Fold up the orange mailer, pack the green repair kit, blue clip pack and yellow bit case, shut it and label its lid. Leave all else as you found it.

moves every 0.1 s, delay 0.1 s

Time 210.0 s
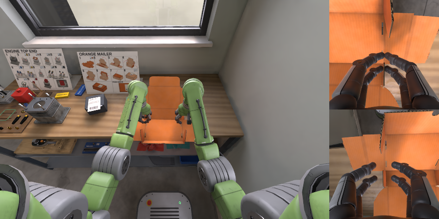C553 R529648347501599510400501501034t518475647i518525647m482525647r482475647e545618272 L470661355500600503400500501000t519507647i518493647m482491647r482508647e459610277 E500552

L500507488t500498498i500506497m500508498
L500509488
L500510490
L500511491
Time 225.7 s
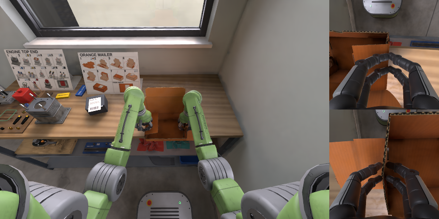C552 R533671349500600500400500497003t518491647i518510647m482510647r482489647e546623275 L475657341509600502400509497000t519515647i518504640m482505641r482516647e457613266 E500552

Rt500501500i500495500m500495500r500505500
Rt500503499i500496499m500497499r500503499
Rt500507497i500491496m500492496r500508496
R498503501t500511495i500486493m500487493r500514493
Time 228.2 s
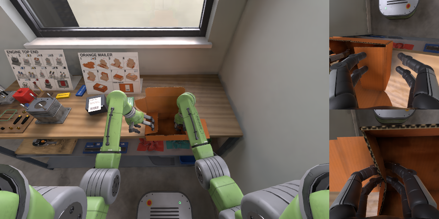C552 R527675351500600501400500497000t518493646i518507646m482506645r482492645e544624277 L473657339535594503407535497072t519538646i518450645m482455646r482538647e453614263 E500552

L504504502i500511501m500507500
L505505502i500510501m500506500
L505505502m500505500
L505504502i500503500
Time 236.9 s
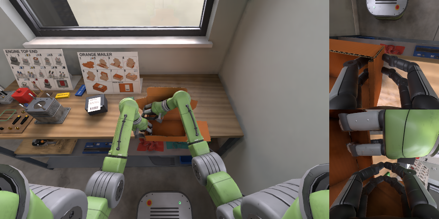C553 R473651356423564508436423499000t518494646i518507646m482505646r482492646e542624278 L472671337516599500401516494002t518501638i518483643m482481643r482499642e455620260 E500552

hold
R504505501500501500500 Lr500467474
R507510502500502500500
R506514501
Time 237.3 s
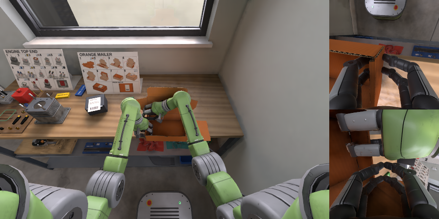C553 R473652357423564508436423500000t518494646i518507646m482505646r482492646e542624278 L472671337514599500401514493002t518501638i518483643m482481643r482499642e455620261 E500552

R503515499
R503517498t500508496i500488494m500489494r500511494 Lm500534480
R504522498t500518489i500469480m500470481r500527483 Lt500493496i500523488m500527486r500474481
R504525498t500526481i500454463m500456464r500538470 Lt500498499i500508497m500510497r500490495
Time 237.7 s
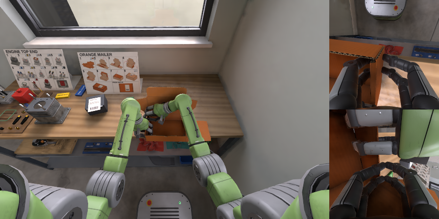C553 R475656357423563509437423500000t519499644i518510647m482507646r482496644e543626278 L472671337514599500401514493002t518501638i518483643m482481644r482499642e455620261 E500552

R504526498t500523483i500451460m500453460r500535471 Lt500501500i500499500m500499500r500501500
R503525498t500520485i500450460r500533473 Lt500501500i500499500
R503523499 Lt500501499i500499499m500499499r500501499
R504522500i500449460r500531474 Lt500502499i500499499m500499499r500501499
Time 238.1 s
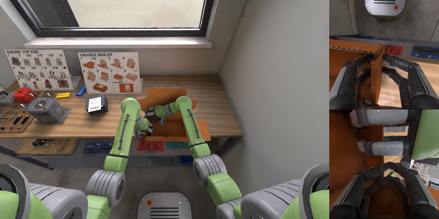C552 R476659359422562510438422499000t519506639i518512647m482511647r482503640e543627279 L472671338514599500401514493007t518503639i518480644m482478644r482502643e455620263 E500552

R504521499m500450459 Lt500503500i500497500m500497500r500503500
R505521499t499520486
R506520499
R506520499 Lt500505503i500499501r500505501
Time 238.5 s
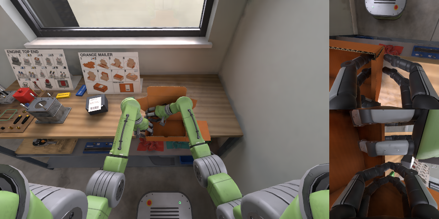C552 R476659359422562510438422499000t519507640i518512647m482511647r482503640e544627279 L472671338515599501401515494012t518506639i518478644m482476644r482504643e455620263 E500552

Lt500509505i500498502m500499501r500512502
Lt500508504i500500501
Lt500507503i500501501m500499501r500512502
Lt500506502i500502501m500500501r500508501
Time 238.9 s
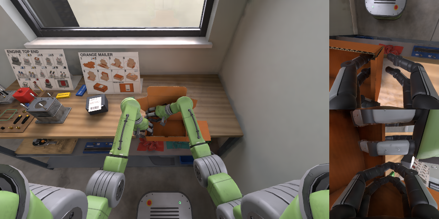C552 R477659359422562510438422499000t519507640i518512648m482511647r482504640e544627279 L472671338515599501401515494022t518514643i518476645m482474645r482513645e456620263 E500552

Lt500506502i500501501m500501501r500506501
L502501503t500505502m500503501r500504501
L502502504
L502502504
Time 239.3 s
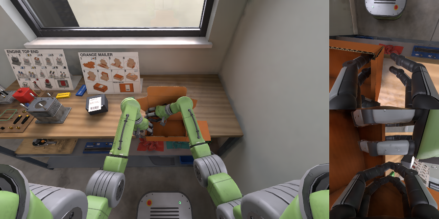C552 R477659359422562510438422499000t519507640i518512648m482511647r482504640e544627279 L473671338515599501401515494028t518521646i518478646m482475646r482521646e456620263 E500552

hold
hold
R505493500
R508470498498500495500 L502499503500501500500
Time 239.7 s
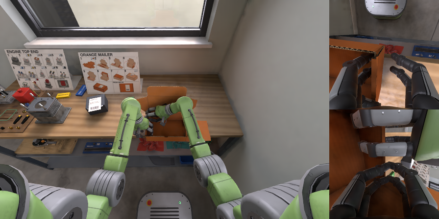C552 R477659359422562510437422500000t519507640i518512648m482510647r482503641e544627279 L473671338515599500401515494029t518522646i518478646m482477646r482522646e456620263 E500552

R522464495501499489500t500521484i500449459r500533472 L503484504500505498500
R542479486502498480500t500521483m500452460 L504468503501507497500
R553487481502498475500 L503464500503505499500
R555490481501499474500t500521484i500451460m500452461r500533473 L502469498505502501500
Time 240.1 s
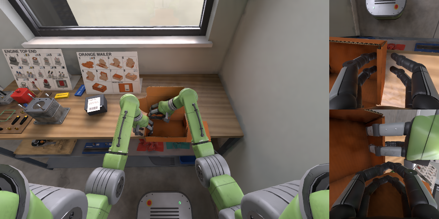C553 R487650354433574509426433499000t518505641i518511648m482509647r482501641e545622275 L473664338517599500401517499029t518522646i518478646m482477646r482522646e455617262 E500552

R556494484499499477500t500503497i500468480m500469481r500516490 L503473500506501502500
R557497487498499481500t500463510i500511501m500513502r500473508 L505478503506500503500t500498500i500502500m500502500r500498500
R558499490497500485500t500443507i500549500m500551500r500439506 L513485506504499504500t500496500i500504500m500504500r500496500
R558501490496500487500t500446504i500555500m500555499r500438504 L522492507502499505500t500496500m500504500r500496500
